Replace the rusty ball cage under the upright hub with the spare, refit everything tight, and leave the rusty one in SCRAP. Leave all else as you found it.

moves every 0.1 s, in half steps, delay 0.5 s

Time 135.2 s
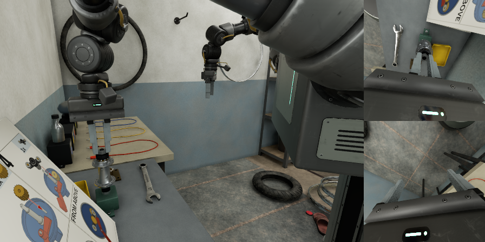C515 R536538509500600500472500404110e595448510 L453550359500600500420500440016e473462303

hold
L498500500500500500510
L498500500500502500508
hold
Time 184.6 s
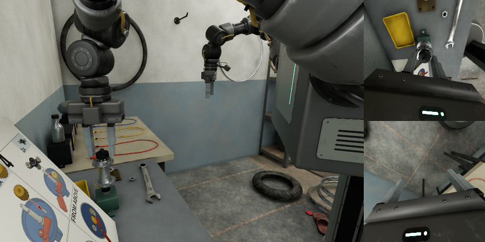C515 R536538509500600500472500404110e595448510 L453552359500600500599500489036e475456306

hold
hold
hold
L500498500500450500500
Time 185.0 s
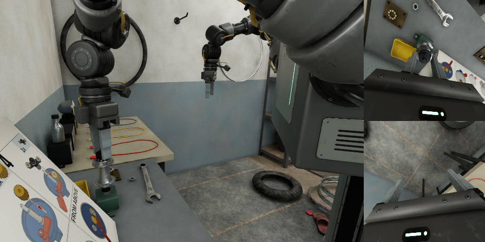C515 R536538509500600500472500404110e595448510 L453552359500600500559500419027e476455307

L500498500500400500500
L500498500500380500500
L500498500500378500500e492516492
L500498500500378500500
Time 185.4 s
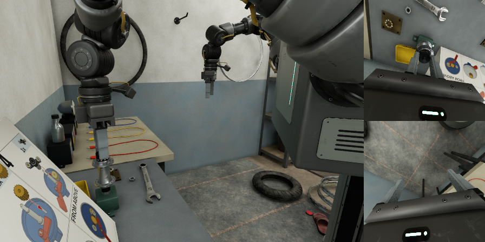C515 R536538509500600500472500404110e595448510 L453552359500600500555500416027e476455307

L500498500500378500500
L500498500500378500500
L500498500500380500500
L500498500500378500500e494514496
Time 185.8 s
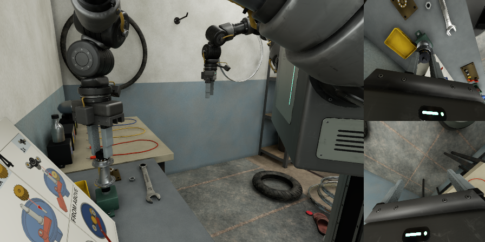C515 R536538509500600500472500404110e595448510 L453552359500600500598500480027e474458305

L500498500500378500500e498504500
L500498500500378500500e500498500
L500498500500378500500e500500500
L502498500500378500500e502496502
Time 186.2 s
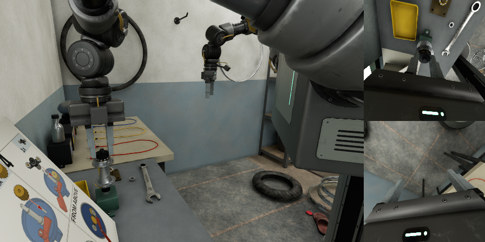C515 R536538509500600500472500404110e595448510 L453552359500600500577500564027e472463303

L502498500500378500500
L502498500500378498500e502496500
L500498500500380498500e502494500
L500498500500378500500
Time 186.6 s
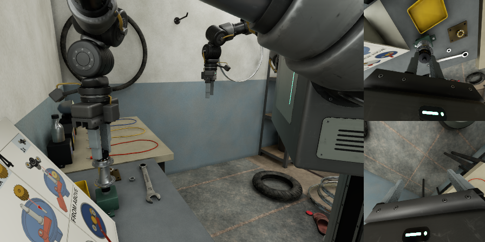C515 R536538509500600500472500404110e595448510 L453552359500600500498500600027e472464303

L500498500500378500500e500500500
L500498500500378500500
L500498500500378500500e502496502
L500498500500378500500e502494502
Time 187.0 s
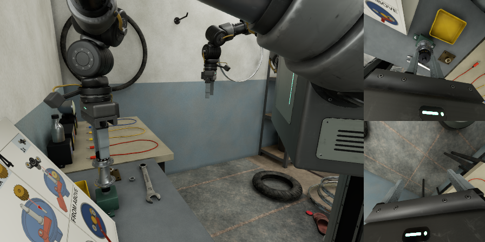C515 R536538509500600500472500404110e595448510 L453552359500600500421500561027e472463303

L500498500500380500500
L500498500500378500500e500500500
L500498500500388500500e504492502
L500498500500428500500
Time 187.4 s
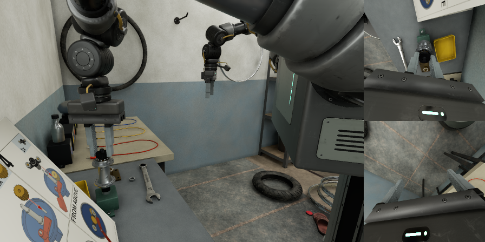C515 R536538509500600500472500404110e595448510 L453552359500600500403500476027e472464303

L500498500500472500500
hold
hold
L500498500500500500510
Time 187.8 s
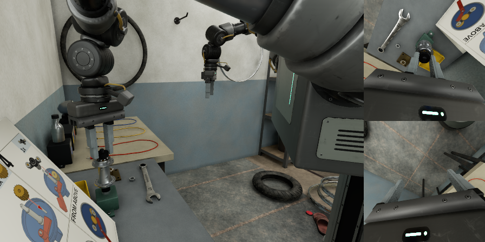C515 R536538509500600500472500404110e595448510 L453552359500600500455500411027e472464303

L500498500500500500509
hold
hold
L500500500500508500500
L500500500500550500500
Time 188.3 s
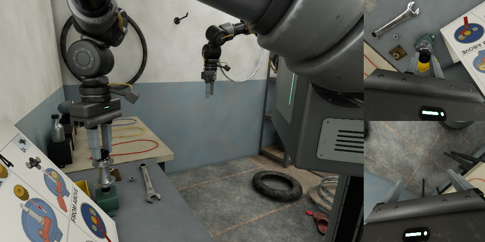C515 R536538509500600500472500404110e595448510 L453552359500600500466500406027e472464303

L502500500500594500500
L502500500500618500500e510478508
L500500500500622500500
L500500500500622500500
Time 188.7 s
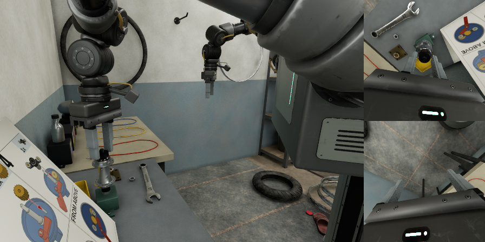C515 R536538509500600500472500404110e595448510 L453552359500600500466500406036e472464303

L500500500500622500500e510478510
L500500498500620500500
L500498498500620500500
L502500500500622500500e502494502
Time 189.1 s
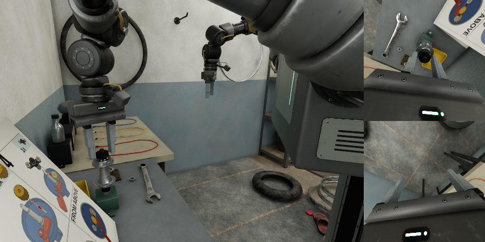C515 R536538509500600500472500404110e595448510 L453552359500600500414500449036e474460304

L500500500500622500500
L500500500500622500500e500502498
L500498500500622500500
L500500500500622500500e498504496
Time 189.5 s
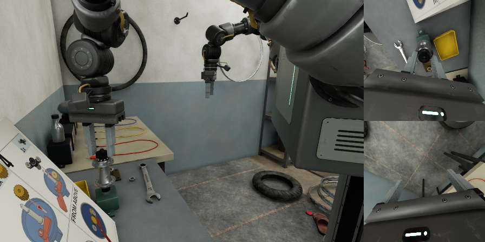C515 R536538509500600500472500404110e595448510 L453552359500600500406500534036e475456306

L500500500502622500500
L500502498502620500500e498502496
L500500498500622500500
L500500500500622500500e500500502
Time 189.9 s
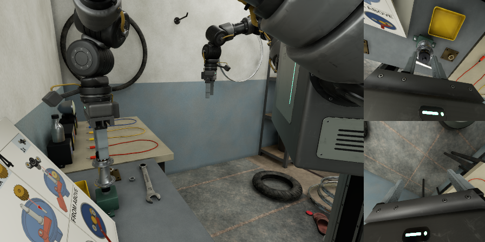C515 R536538509500600500472500404110e595449510 L453552359500600500468500595036e476456307

L500498502500620500500e498504498
L500500500500612500500
L500500498500596500488e500502498
L502500500502558500500
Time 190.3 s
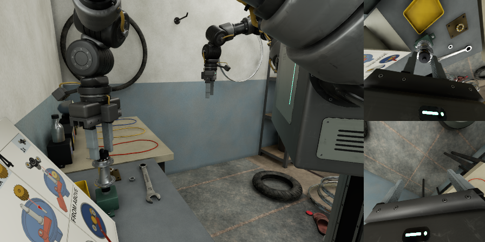C515 R536538509500600500472500404110e595448510 L453552359500600500554500584036e476456306

L500500500502522500500
L500498500500504500500
L500498500500492500500
L500498500500450500500
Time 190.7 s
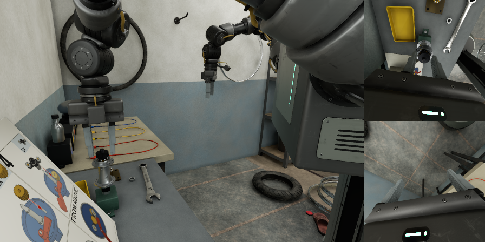C515 R536538509500600500472500404110e595448510 L453552359500600500599500516036e476456307

L500498500500404500500
L500498500500382500500
L500498500500378500500
L500498500500378500500
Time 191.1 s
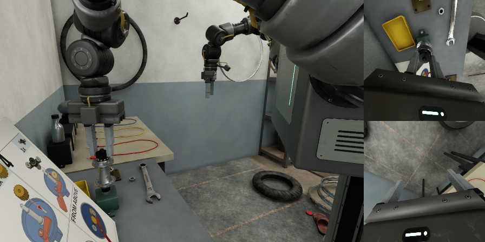C515 R536538509500600500472500404110e595448510 L453552359500600500600500498028e475457306

L502498500500378500500
L502498500500378500500e494512498
L502498500500378498500e502494504
L502498500500378498500
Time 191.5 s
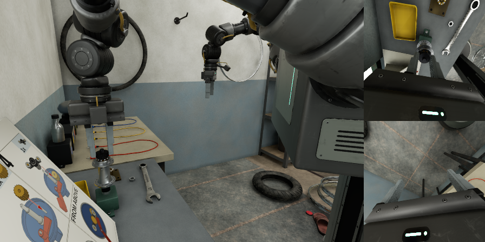C515 R536538509500600500472500404110e595448510 L453552359500600500579500562028e473461304

L502498500500380500500e500500502
L502498500500378500500e502496502
L502498500500378498500
L502498500500378498500e500498502
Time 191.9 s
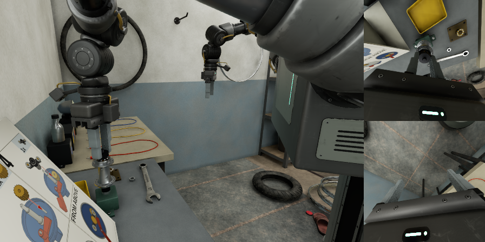C515 R535538509500600500472500404110e595448510 L453552359500600500501500600028e472463303

L502498500500378500500
L500498500500378498500e502494504
L500498500500378498500e502496502
L500498500500378500500e500502500
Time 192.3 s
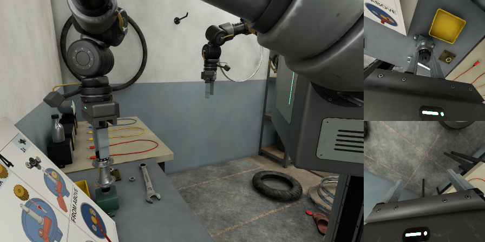C515 R536538509500600500472500404110e595448510 L453552359500600500423499563028e472464303

L500498500500378500500e502498500
L500498500500388500500
L502496500500404500500e498504498
L500496500500442500500
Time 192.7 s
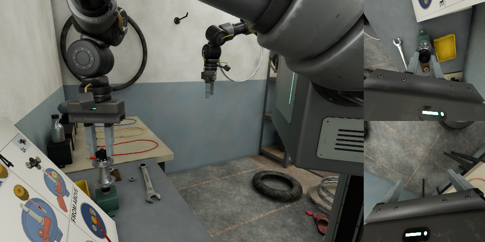C515 R536538509500600500472500404110e595448510 L453552359500600500402500480028e472463303

L500496500500478500500
hold
hold
hold
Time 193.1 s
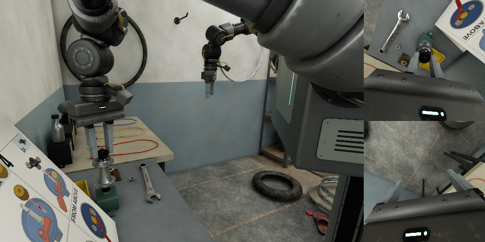C515 R536538509500600500472500404110e595448510 L453552359500600500450500413028e472464303

L500480500
L498462500500502500500
L496458506500510500500
L487470513500520500500
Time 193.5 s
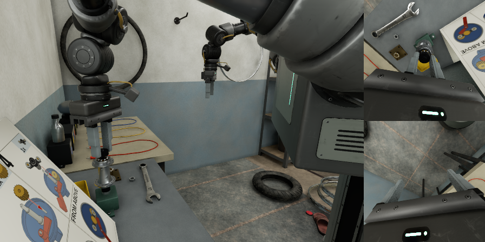C515 R536538509500600500472500404110e595448510 L453551359500600500466500406028e472464303

L475498527500538500500
L462526540500556500500
L452548550500576500500e495522572
L450560554500590500500e499526580
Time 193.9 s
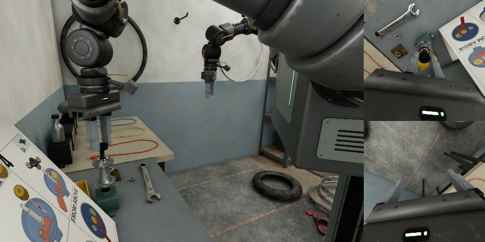C515 R536538509500600500472500404110e595448510 L453545359500600500463500407028e473461303

L452566552502598502500e501530582
L454566548502602502500e499546576
L456570546502602502500e493570568
L458576544500600502500e495586570
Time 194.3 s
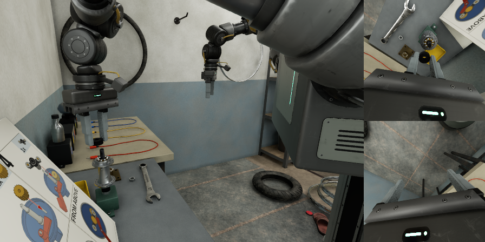C515 R536538509500600500472500404110e595448510 L445549367501600500430500428028e473462314

L458580540500598502500e503594574
L462582538500592502500e513596577
L475572529500572502500e515586563
L485562517500552502500e514564543
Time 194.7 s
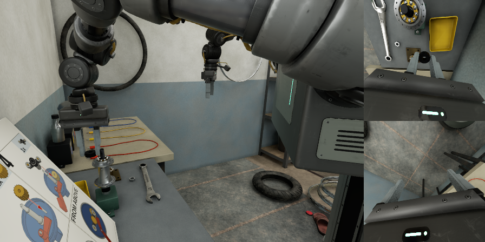C515 R536538509500600500472500404110e595448510 L436563378501600500400501493028e473473331

L492542506500526500500
L498524500500510500500
L500510500
hold
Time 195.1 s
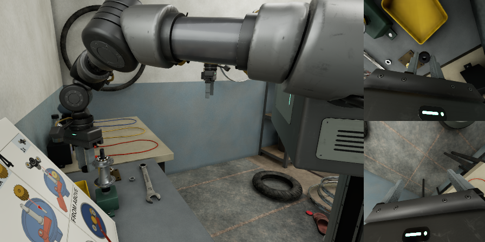C515 R536538509500600500472500404110e595448510 L428579386500600500416500555028e475492347

hold
L500502500500498500514
hold
hold
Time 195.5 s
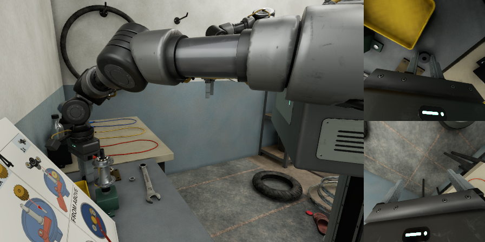C515 R536538509500600500472500404110e595448510 L427585387500600500424500565028e476497350

hold
L500496498
L500480498
L502458498502502500500
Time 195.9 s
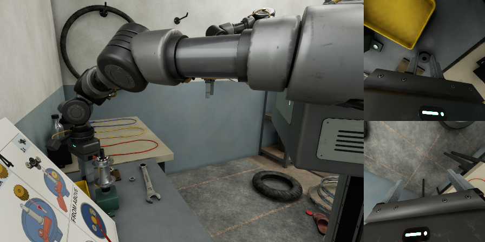C515 R536538509500600500472500404110e595448510 L427586387500600500423500564040e476498350

L508430492502504500500
L517412483500506500510
L527400469500510500500e487416437
L540400458500512498500
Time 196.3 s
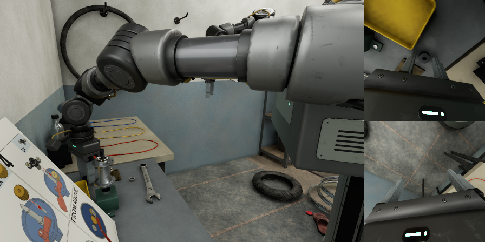C515 R536538509500600500472500404110e595448510 L427584387500600500423500564042e476496349

L548404446500512498500
L557412436500512498500
L565426431500512498500e508420400
L567444429498510498500e516430405
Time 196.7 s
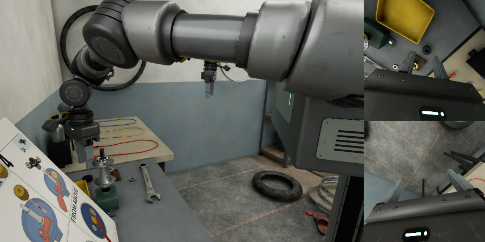C515 R536538509500600500472500404110e595448510 L431567384499600500426499567052e474481340

L563472435498508498500
L550504446500506498500
L531536465500504498500
L515556483500504498500
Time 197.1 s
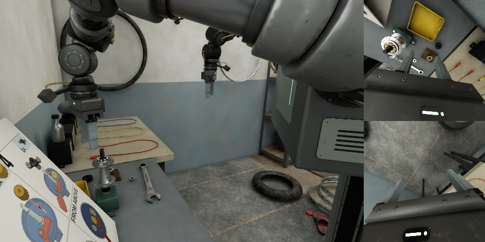C515 R536538509500600500472500404110e595448510 L442549371499600501433499574052e473464318

L506554494
L502538498
L500520500
hold
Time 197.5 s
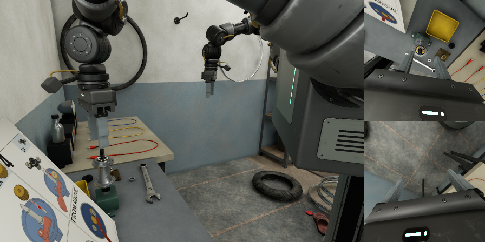C515 R536538509500600500472500404110e595448510 L452548360499600501436499577052e474460304

hold
hold
L500500500500500500460
L502500500500500500460
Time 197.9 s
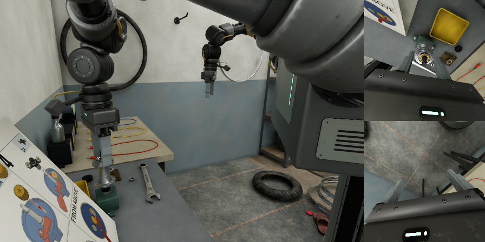C515 R536538509500600500472500404110e595448510 L453556359500600501437500578052e471466303

L502500500500500500460
L500498500500500500490
L500496500500500500490
L502480496498500498490
L500458498500500500462
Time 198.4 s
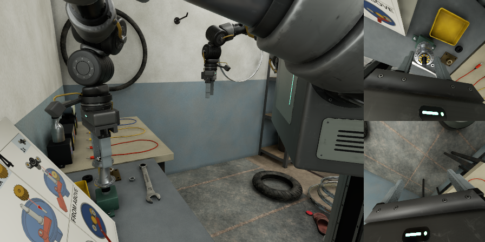C515 R536538509500600500472500404110e595448510 L453556359500600501437500578048e471466303

L500428500e520452499
L502408500e530436501
L502420500e530440503
L502462500
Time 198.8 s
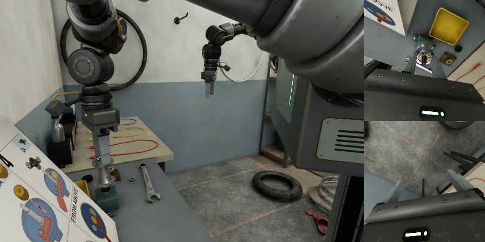C515 R536538509500600500472500404110e595448510 L453556359500600500437500578038e472465303

L498492500
hold
hold
hold
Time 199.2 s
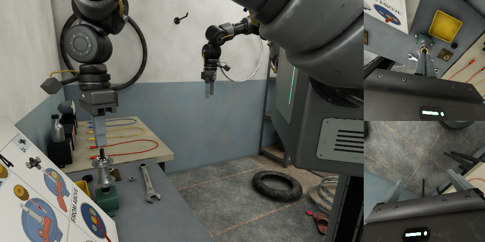C515 R536538509500600500472500404110e595448510 L453540359500600501437499578000e477454303

L502498500500500500540
L500500500500500500540
L500500500500500500540
L500500500500500500540
